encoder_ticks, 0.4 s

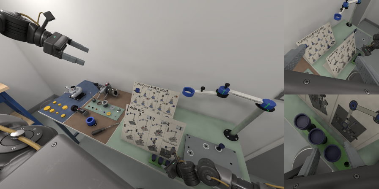R joints 49 21 -101 104 -32 -44 -102, 372 0 63, 22 43 -87, 89 -45 0, 54. L joints 64 101 -25 107 -69 43 -107, 401 496 645, 58 -60 -55, -75 -65 -9, 110. Torso joints 940. Base. Camera 123 41 823, 65 36 -67, 49 -87 0
2604,2290,898,3226,1689,1545,882,54,2778,3195,1765,3269,1263,2538,835,110,940,0,0,2048

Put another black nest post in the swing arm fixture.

2605,2290,899,3227,1687,1545,883,20,2778,3195,1764,3269,1263,2539,835,110,940,0,0,2048
